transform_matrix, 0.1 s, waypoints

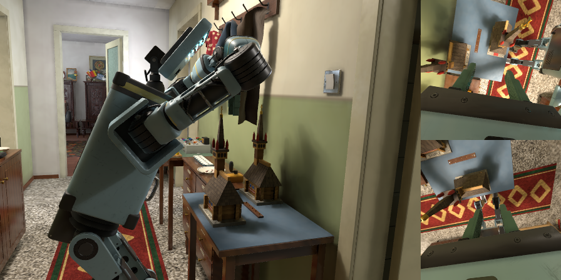R 366 -108 443, 0 0 -100, 1 -100 0, 36. L 435 174 484, 0 -34 -94, -100 0 0, 60. Base. Camera -41 -1168 517, 29 94 -16, 96 -29 3
right matrix: 1.000 0.009 0.003 0.366 0.009 -1.000 -0.003 -0.108 0.003 0.003 -1.000 0.443; gripper: 0.036
left matrix: 0.001 -1.000 -0.001 0.435 -0.940 -0.001 -0.342 0.174 0.342 0.001 -0.940 0.484; gripper: 0.060
base: 0.000 0.000 0.000

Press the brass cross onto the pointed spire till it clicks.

done
